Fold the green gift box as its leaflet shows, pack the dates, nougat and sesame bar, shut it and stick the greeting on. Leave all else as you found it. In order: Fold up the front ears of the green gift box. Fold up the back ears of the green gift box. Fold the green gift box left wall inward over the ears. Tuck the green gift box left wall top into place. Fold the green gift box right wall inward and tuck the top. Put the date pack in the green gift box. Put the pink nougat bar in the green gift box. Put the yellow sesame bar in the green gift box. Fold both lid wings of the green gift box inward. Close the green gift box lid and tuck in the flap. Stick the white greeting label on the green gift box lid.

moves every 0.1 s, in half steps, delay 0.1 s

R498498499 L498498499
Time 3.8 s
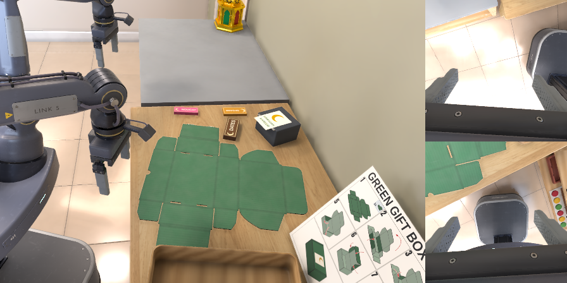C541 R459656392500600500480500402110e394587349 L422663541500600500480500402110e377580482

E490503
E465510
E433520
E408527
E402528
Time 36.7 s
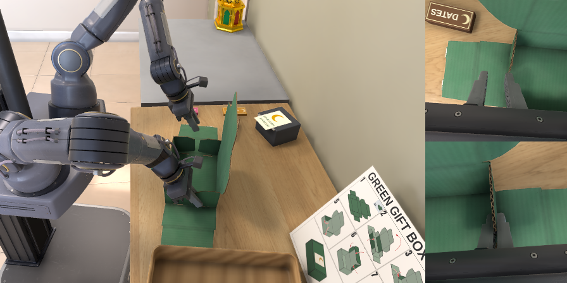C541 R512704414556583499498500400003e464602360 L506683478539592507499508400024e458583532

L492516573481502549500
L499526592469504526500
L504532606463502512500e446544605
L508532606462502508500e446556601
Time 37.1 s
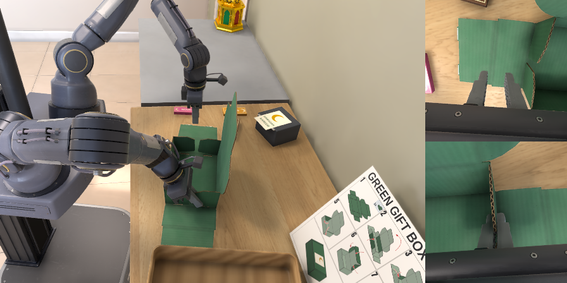C541 R512704414556583499498500400002e464601360 L505687492505600495498495400024e455590545

R496510498 L508532610460502506500e445570597
L507526594466502506500e454566577
L503516558480502503500
L501506520
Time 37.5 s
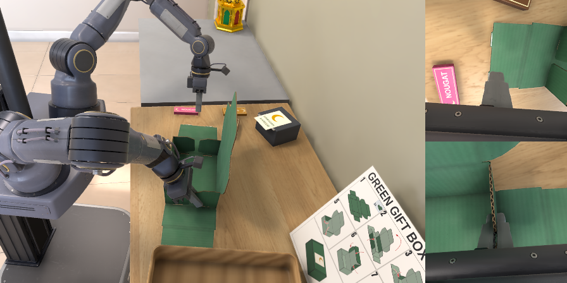C541 R512704414556583499497500400002e463601360 L507693513500595469498469405000e445602564

hold
hold
L498498498
L498498498500500500500
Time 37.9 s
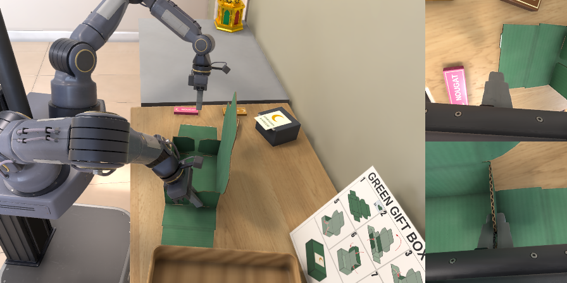C541 R512704414556583499497500400002e464601360 L507694516499594466497466406000e444604566

L498498496
hold
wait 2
L498504498
L496510496498500500500
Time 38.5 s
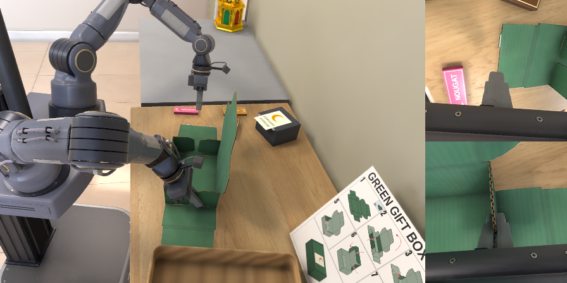C541 R512704414556583499497500400002e464601360 L507693515499594466497466406000e444604566

L496514496
L496514496498498500500
R496508496510500505500 L496512496498498500500
R496506496518500505500 L496512494
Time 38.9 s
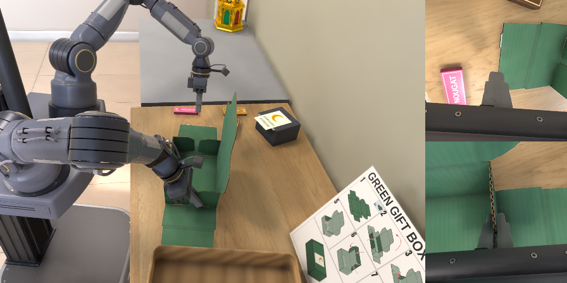C541 R512704414556583499497500400002e464601360 L506696515499594465497465406000e444606566

R496506496524500505500 L496512492496500500500
R496504496524500503500 L495510488494500498500
R496504498516500503500 L497504476490500499500
L496496460486500501500
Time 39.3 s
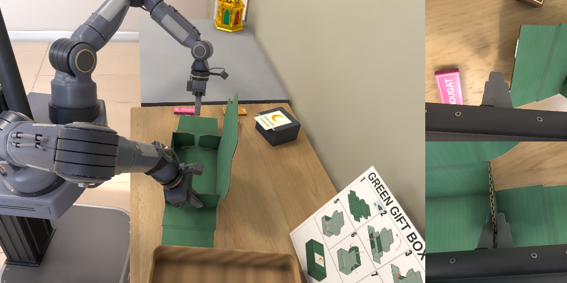C541 R512704413555583511498514401002e459603353 L506699513499593462498462408000e444608567

R496504500502502504500 L497482444474500501500
L498468434464500500540e495542520
R494506502496500502500 L498460424464500500540e497542518
R491506511492496504500 L495464416470500500540e508534508
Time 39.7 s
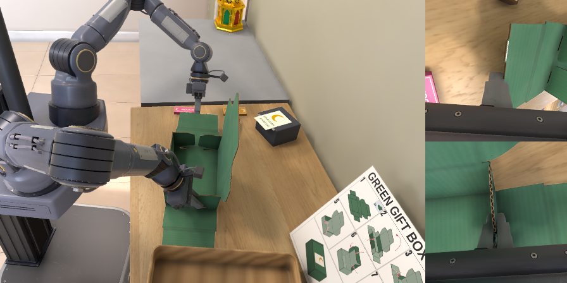C541 R512704412555583511496515401003e458603352 L505696504499585448498448415000e444613570

R492508508488496505500 L496472420480500501540e518520497
R493508510490498505500 L495478418486500501540
R493510510490498505500 L498484422492500500528
R492510508488498505500 L496488434
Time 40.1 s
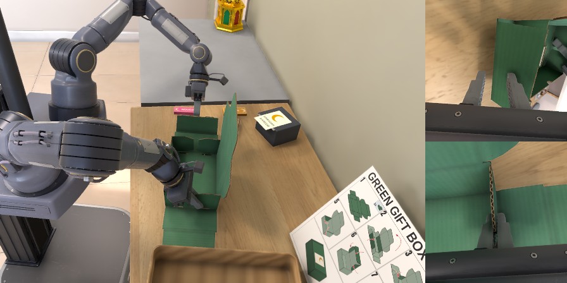C541 R512704412555583502496505400003e461602357 L505690488499576435499435424038e447617570

L497494442498500500500
L499498446500500498500
L499504448508500498500
L497506450520500499500
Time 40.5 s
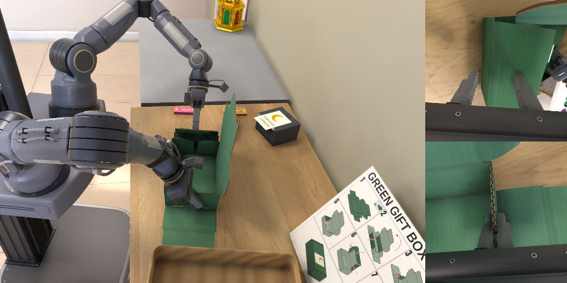C541 R512704413555583498496500400003e463601360 L505688476499575433499433425052e453616565

L498512456538500500500e552432419
L496514464548502499500
L497508480536500500500
L498502494516500499500
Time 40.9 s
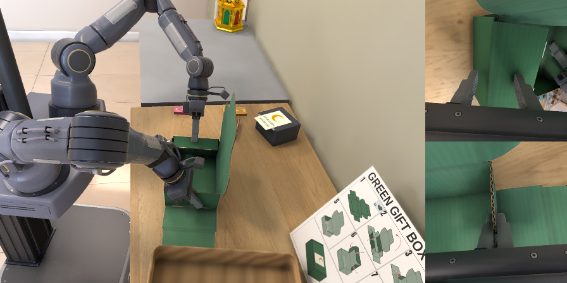C541 R512704413555584498496500400003e463601360 L505690466499588452498452412052e462603550

hold
R494508504500498502500
L498502500504500500500
L500510498524500499500
